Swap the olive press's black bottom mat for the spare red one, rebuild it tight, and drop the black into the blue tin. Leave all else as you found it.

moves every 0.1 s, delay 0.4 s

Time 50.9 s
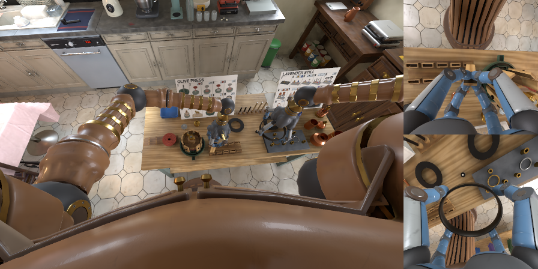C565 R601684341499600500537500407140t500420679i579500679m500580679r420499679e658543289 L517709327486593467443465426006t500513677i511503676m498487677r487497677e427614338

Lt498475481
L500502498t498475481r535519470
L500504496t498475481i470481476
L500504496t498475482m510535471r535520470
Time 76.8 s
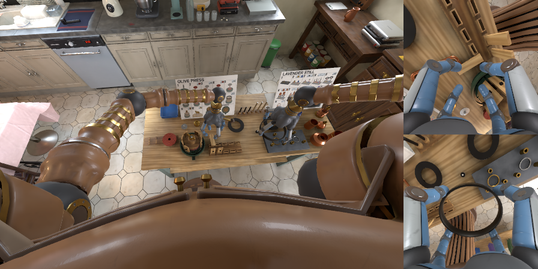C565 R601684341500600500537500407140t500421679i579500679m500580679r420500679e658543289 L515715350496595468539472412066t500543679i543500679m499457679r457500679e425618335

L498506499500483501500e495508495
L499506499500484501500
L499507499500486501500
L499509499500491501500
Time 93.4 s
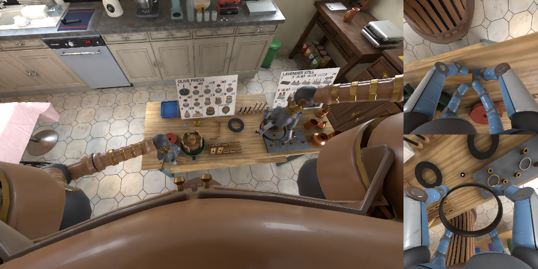C565 R602684342500600500537500407140t500421679i579500679m500580679r420500679e659543290 L445735313500600500419500442030t500523675i526505676m495474676r481500673e357639265

L485499501
L484499501
L484500500
L485500500
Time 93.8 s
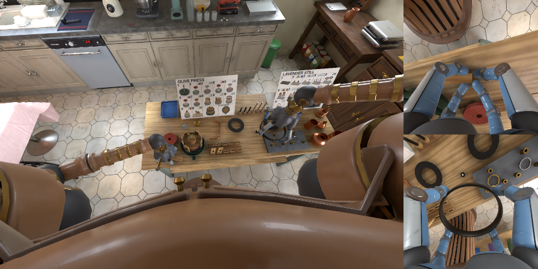C565 R602684342500600500537500407140t500421679i579500679m500580679r420500679e659543290 L440735313500600500419500442030t500523675i526505676m495474676r481500673e354636263

L485500501
L484499501
L485499501
L486500500
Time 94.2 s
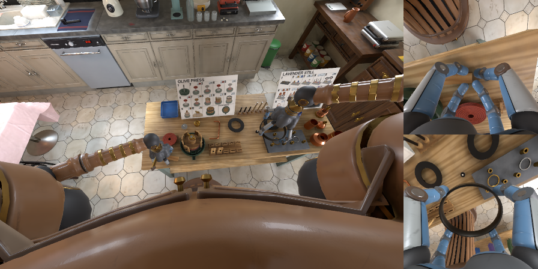C565 R602684342500600500537500407140t500421679i579500679m500580679r420500679e659543290 L433735314500600500419500442030t500523675i526505676m495474676r481500673e350633261

L488500500
L492499500t500501500i493496497m504507497r499500500
L496499500t500505501i498496499m504502499r494500502
Lt500513504i509496502m504492502r484500505
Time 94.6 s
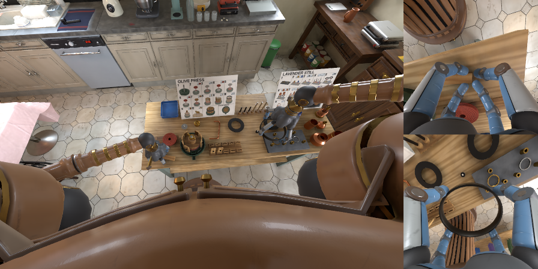C565 R602684342500600500537500407140t500421679i579500679m500580679r420500679e659543290 L427735315500600500419500442030t500523675i526505676m495474676r481500673e347629259

Lt500517504i515496503m504485503r478500506
Lt500514503i515496503m504485503r482500504
Lt500510502i510497502m503487502
Lt500506501m502490501
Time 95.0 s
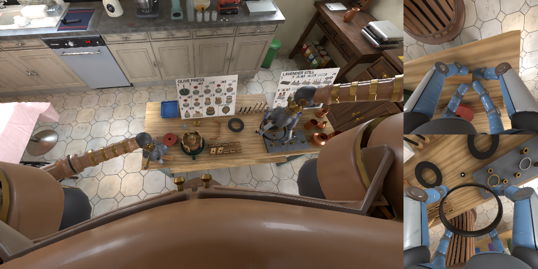C565 R602684342500600500537500407140t500421679i579500679m500580679r420500679e659543290 L424735315500600500419500442034t500526675i527505676m495473676r478500674e345627258

Li501500500m502492501
Lt500503500m501494501
L499497499
L499491498m500497501
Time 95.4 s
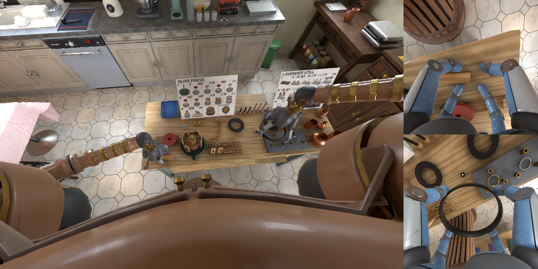C565 R602684342500600500537500407140t500421679i579500679m500580679r420500679e659543290 L424735315500600500419500442064t500542679i542500679m500459679r459500679e345627258

L500484499t500497499i496500499m499504499r503500499
L500479499t500493498i491500497m499511497r509500497
L499482499t500500501i500499500m499502499r499500500
L499488499t500501501i504500501m500501501
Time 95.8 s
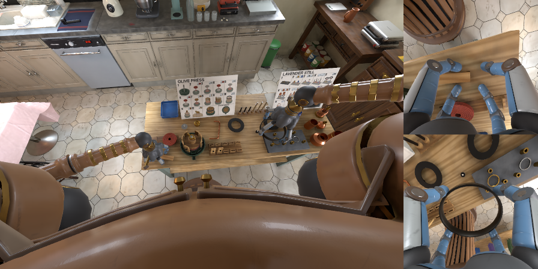C565 R602684342500600500537500407140t500421679i579500679m500580679r420500679e659543290 L424734315500600500419500442073t500545679i543500679m501452679r458500679e345627258

L499494499
hold
Li501500500
hold
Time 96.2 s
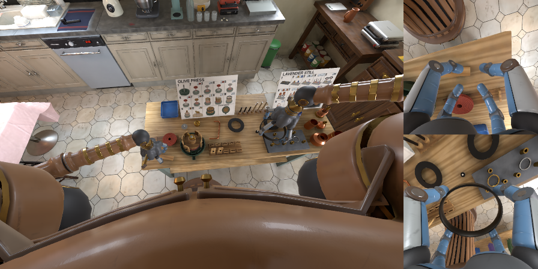C565 R602684342500600500537500407140t500421679i579500679m500580679r420500679e659543290 L424726315500600500419500442064t500542679i539500678m500458678r461500678e343624258

L502499499
L509495497500500499500
L519492496500500498500
L529492494499500497500
L534495493499500497500
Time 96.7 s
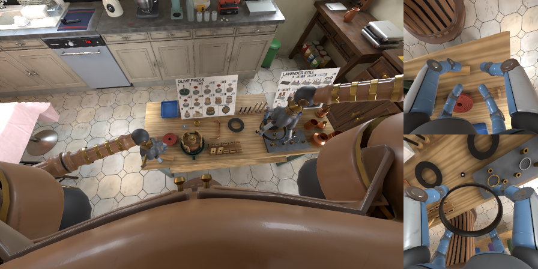C565 R602684342500600500537500407140t500421679i579500679m500580679r420500679e659543290 L424725315500600500419500442066t500543679i543500679m500457679r457500678e343623258

L526502495500500498500
L513507497e509512500
L503506498500500499500e504507497
Le501502499
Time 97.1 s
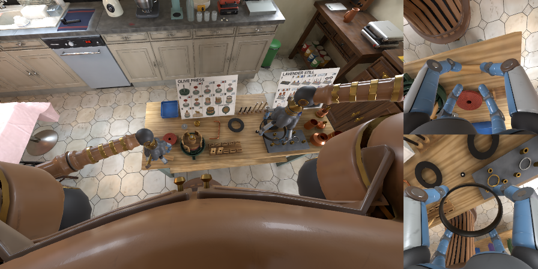C565 R602684342500600500537500407140t500421679i579500679m500580679r420500679e659543290 L434722313503600499419502442066t500543679i543500679m500457679r457500678e345626260

hold
hold
L500503500
L500508500
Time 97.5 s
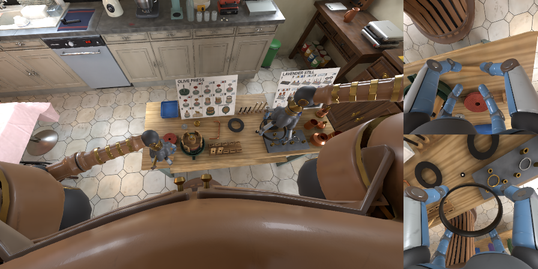C565 R602684342500600500537500407140t500421679i579500679m500580679r420500679e659543290 L440724312504600499419503442066t500543679i543500679m500457679r457500678e349631261

L500513499500499500500
L500516499
L501515499
L501513499
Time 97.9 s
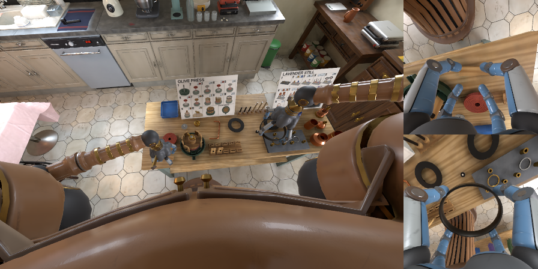C565 R602684342500600500537500407140t500421679i579500679m500580679r420500679e659543290 L440725313505600499419503442066t500543679i543500679m500457679r457500678e349631261

L501510499
L500507499
L499503499
Lt500497500i497500500m500504499r502500500
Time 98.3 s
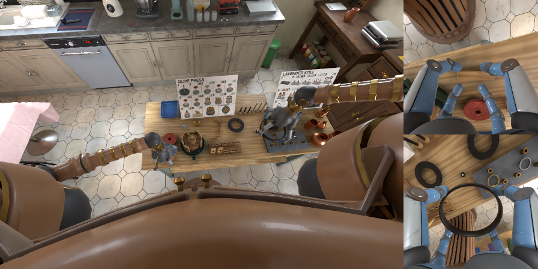C565 R602684342500600500537500407140t500421679i579500679m500580679r420500679e659543290 L440732313505600499419503441066t500543679i543500679m500457679r457500678e351634261

Lt500492500i492500500m500509499r507500500
Lt500488500i488500500m500513500r511500501
Lt500488500i488500500m500512500r511500500
Lt500488500i488500500m500512500r512500500
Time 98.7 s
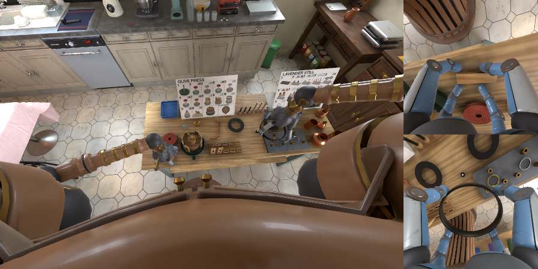C565 R602684342500600500537500407140t500421679i579500679m500580679r420500679e659543290 L440734313504600499419503441066t500543679i543500679m500457679r458500678e352635262

L500502498t500498499i496499498m500504498r503500498
Lt500494496i490498494m501511494r510501495
Lt500489493i483497490m502518489r518502490
Lt500487493i482497490m503520489r520502490
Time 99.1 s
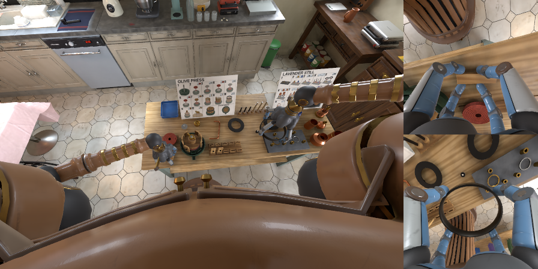C565 R602684342500600500537500407140t500421679i579500679m500580679r420500679e659543290 L440734313504600499419503441044t500532679i533501680m500468680r466500679e352635262

Li484495492m505517491r517505491
Lt500490495i487492494m508514493r516508493
Li488490495r514511494
Li488489495m510514494r514512494
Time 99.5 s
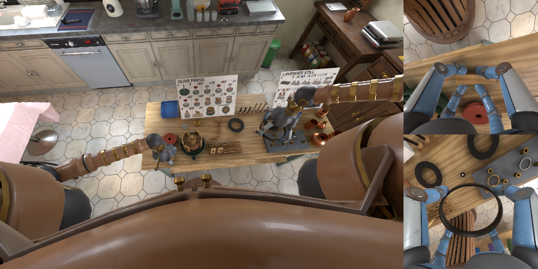C565 R602684342500600500537500407140t500421679i579500679m500580679r420500679e659543290 L440735313504600499419503441036t500529677i528504677m496473677r470496677e352635262

Lt500489495i486488493m510515493r515513493
L499497499i485488492m511517492r516514492
L499494499t500488494i485487492m511517491r517515491
L499487499500500499500i485486492m512517491r517516491
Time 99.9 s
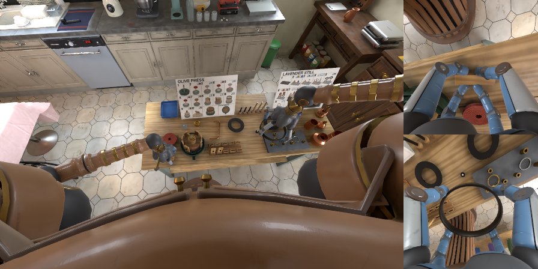C565 R602684342500600500537500407140t500421679i579500679m500580679r420500679e659543290 L441735313504600499419503441034t500528677i526505676m495474676r472494676e352635261

L498480499500500496500
L493477499499499489500i485485492m513516491r517517491
L487477498498499482500
L480480498497498476500t499488494i484484491m514516491
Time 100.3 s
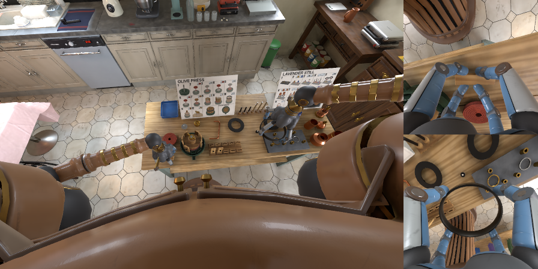C565 R602684342500600500537500407140t500421679i579500679m500580679r420500679e659543290 L441733313505600499419503441034t500528677i526505676m495474676r472495676e352634261

Rt500519500i466504495m499464496 L476484499496498473500e480476456
L474488501496498474500m515516491e491490455
L474491501497498474500e498498461
L473493501497498474500t499488493m516516491e504505469
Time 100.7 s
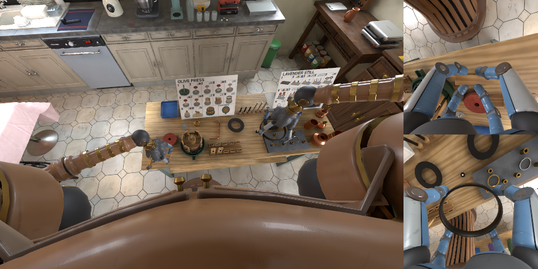C565 R602684342500600500537500407140t500421679i579500679m500580679r420500679e659543289 L438723312524597497422517440034t500528677i526505676m495474676r472495676e344627254

L472495500496498473500
L472497500496498472500t499487493m517517491r516517491
L471499500496499473500t499487494
L472501500495499473500
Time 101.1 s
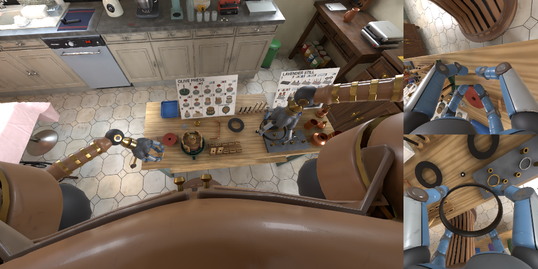C565 R602683342500600500537500407140t500421680i579500679m500581679r420500679e659543290 L428718312559581493435542436034t500528677i526504676m495474676r472495676e339620235

L474504500495499474500t499488494
L478508500496500476500t499487493
L483512499497500479500t499487493
L488514499497500482500t499487493e520522537
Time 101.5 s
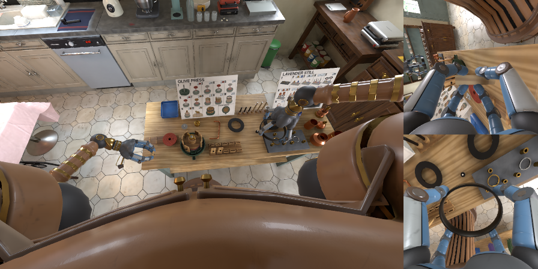C565 R602684342500600500537500407140t500421680i579500679m500581679r420500679e659543290 L416715313586550491458560432035t500528677i526504676m496474677r472495676e345629227

L493514498497500487500t499487493e516516534
L497513498498501492500t499487493r517517491
L500508498499501496500t499487493
L501502498t499487494
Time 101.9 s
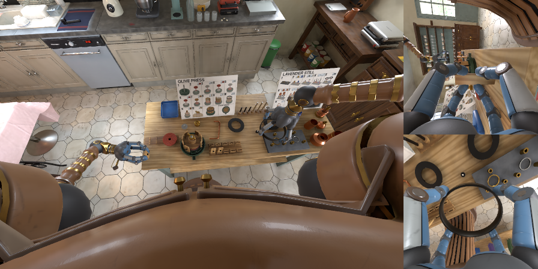C565 R602684342500600500537500407140t500421680i579500679m500581679r420500679e660543290 L408718313598518490481567428034t500528677i526504676m496474677r472495676e354641236

Lt498487494
L500500499t498487494
Lt498487494
L501501500500500501500t498487493
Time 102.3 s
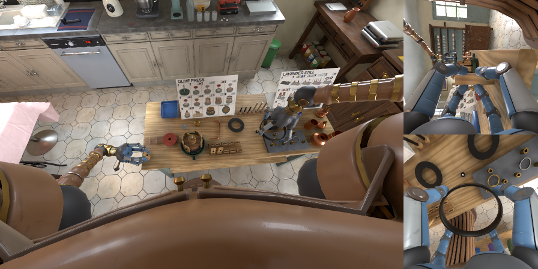C565 R602684342500600500537500407140t500421680i579500679m500581679r420500679e659543289 L406722312599506490488567426034t500528677i526504676m496474677r472495676e360646247

L502502500t498487493
L501503500500500501500t498487493
L501503499t498487493
L501502499500500501500t498487493
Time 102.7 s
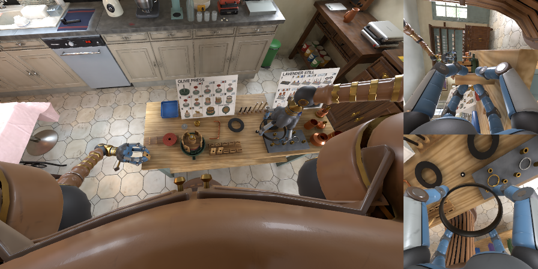C565 R602684342500600500537500407140t500421680i579500679m500581679r420500679e659543290 L406722313599507489488566426034t500528677i526504676m496474677r472495676e360646247

L501502499t498487493
L500501499t498487493
Lt498487493
Lt498487493
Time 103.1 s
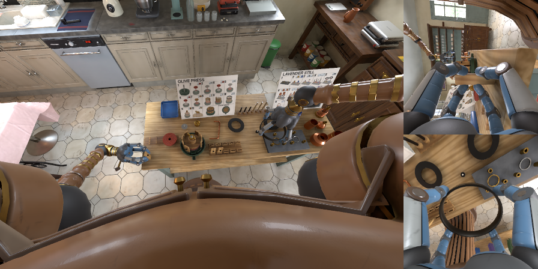C565 R602684342500600500537500407140t500421680i579500679m500581679r420500679e659543290 L407723313599508489487566426034t500528677i526504676m496474677r472495676e360646248

Lt498487493
Lt498489495i487485493m514515492r514516493
Lt499493497i491487496m512510495r509513496
L499500499t499495498i494489498m511507497r506512498
Lt499497499i496490499m509505498r503510499
Lt499498499i498491499m508503499r502509499
Lt499499499i498492499m508502499r501509499
Li499493499m507502499r501508499
Lt500498499m506502499r502506499
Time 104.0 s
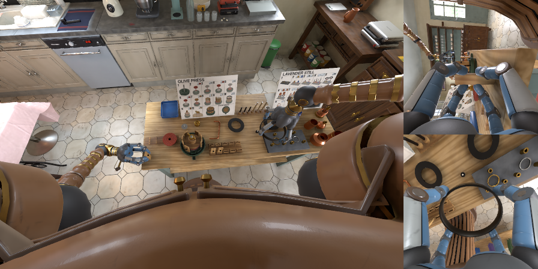C565 R602684342500600500537500407140t500421680i579500679m500581679r420500679e659543290 L407723313599509489486566426035t500528677i527504677m496473677r472495677e360646248

Lt500498499i498495499r502504499
L499500499m504502499
L498500499501500501500t500499500
L497499498502500501500i498496499r502504500
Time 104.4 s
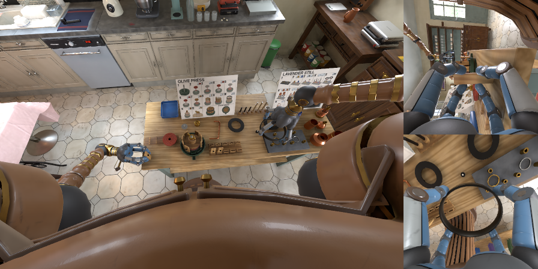C565 R602684342500600500537500407140t500421680i579500679m500581679r420500679e659543290 L407724313599509489486566426040t500531678i530502678m498471678r468498678e360646248

L496500498502500501500
L497501498502499501500
hold
L500501499r502503499
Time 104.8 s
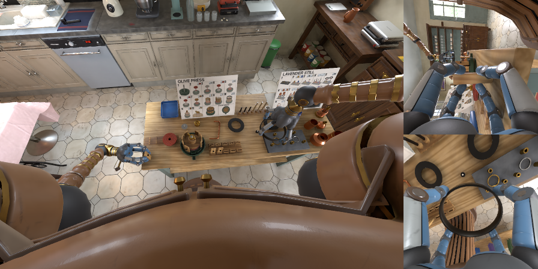C565 R602684342500600500537500407140t500421680i579500679m500581679r420500679e659543290 L406724313599509489486566427042t500531678i531501678m498470678r468499678e360646248

hold
Lm504502499
hold
hold
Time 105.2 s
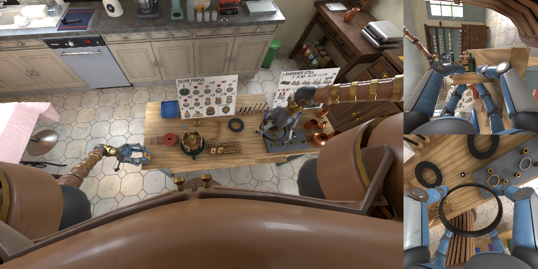C565 R602684342500600500537500407140t500421680i579500679m500581679r420500679e659543290 L405724312599511491486568428042t500532679i532501678m498470678r467499679e360646246

hold
L500499498501500501500
L501499498501500502500
L501499499501500502500
hold
